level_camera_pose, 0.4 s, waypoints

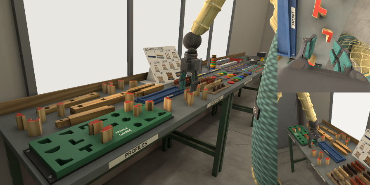R 255 259 945, -1 100 -1, 73 0 -68, 52. Base. Camera 354, 0 29 96, 100 -1 0
R564565486499600499573500432052 B500500500

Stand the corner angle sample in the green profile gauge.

R568566490500600500573500432052
